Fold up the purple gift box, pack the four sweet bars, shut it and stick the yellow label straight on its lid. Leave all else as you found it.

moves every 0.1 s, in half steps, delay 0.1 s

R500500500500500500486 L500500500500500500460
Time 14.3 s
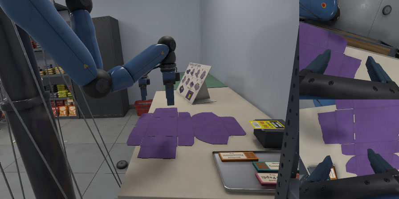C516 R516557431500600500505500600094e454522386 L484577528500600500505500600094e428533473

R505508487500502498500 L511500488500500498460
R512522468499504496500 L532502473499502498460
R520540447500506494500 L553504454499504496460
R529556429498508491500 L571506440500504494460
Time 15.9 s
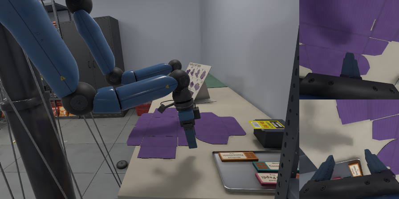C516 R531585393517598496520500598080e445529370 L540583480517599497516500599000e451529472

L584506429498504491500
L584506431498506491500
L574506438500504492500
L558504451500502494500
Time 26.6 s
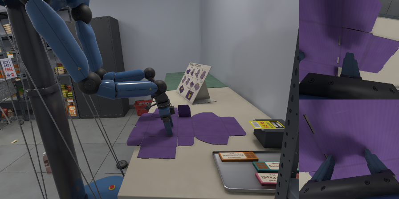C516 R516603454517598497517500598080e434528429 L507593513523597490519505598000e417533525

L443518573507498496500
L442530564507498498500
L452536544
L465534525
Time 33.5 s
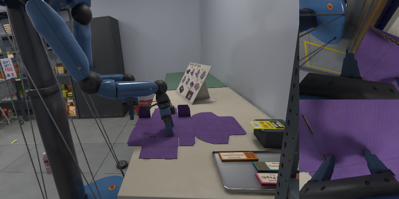C516 R517603453518598497516500599080e434528429 L464598486498598479600501497000e393532532

L507522498501522498500
L506514500500512500500
hold
hold
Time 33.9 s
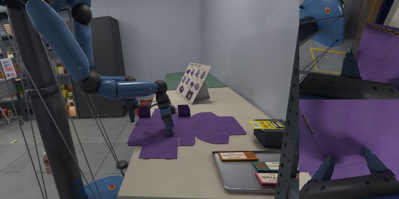C516 R517603453517598497516500599080e434528429 L464601486496598479599500484000e395532531

hold
hold
hold
L504500501
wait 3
L506512500502500501500
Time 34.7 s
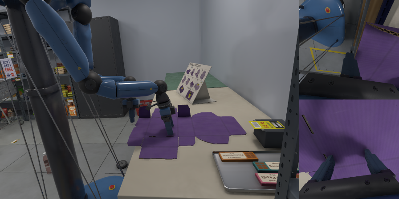C516 R517603453518598497516500599080e434528429 L464601486496598479599500484000e395532531

L509520498502500499500
L511518499
L515512498
L520506497
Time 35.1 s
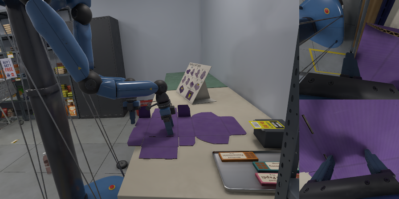C516 R517603453517598497516500599080e434528429 L465604486497598480599500484000e396532531

L524500497
L520494497
L520488495
L523476494500500494500
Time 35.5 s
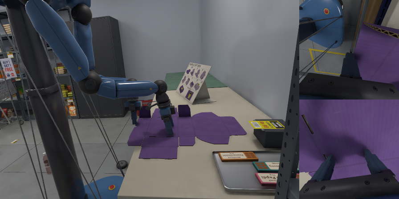C516 R517603454518598497517500599080e434528429 L467604486496598481599501484000e399533530

L525466493501500488500
L529460492503500482500
L536460490506498479500
L541460487510498474500
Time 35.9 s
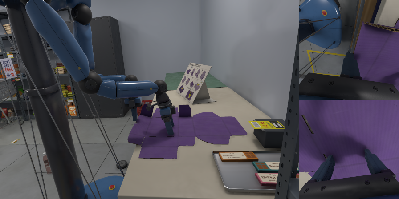C516 R518603454518598497517500599080e435528429 L469598486501599483599496484000e397533531

L546462486510498472540
L537478488506498481540
L524494490500500492540
L515502492497502497540
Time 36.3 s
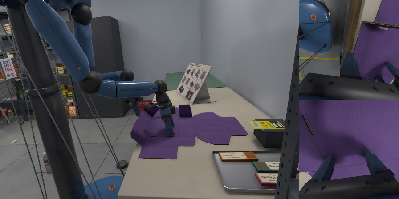C516 R518603454519598497518500598080e435528429 L474590485516598491597482485000e398532532

L515504492497502497540
L515508492499502498534
hold
hold
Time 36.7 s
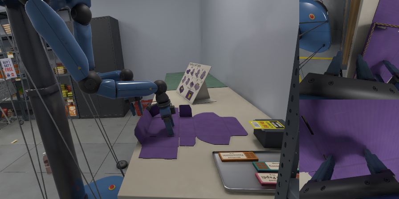C516 R518603454519598497518500598080e435528429 L475590484518598490597481484046e397532532

hold
hold
hold
L512498501
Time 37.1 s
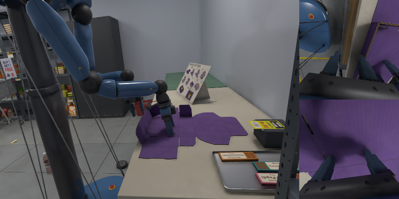C516 R518603454518598497518500598080e435528429 L475590484518598490597481484049e398533532

L532476513506500493500
L547456524512500487500
L521472521509500490500
L488506513
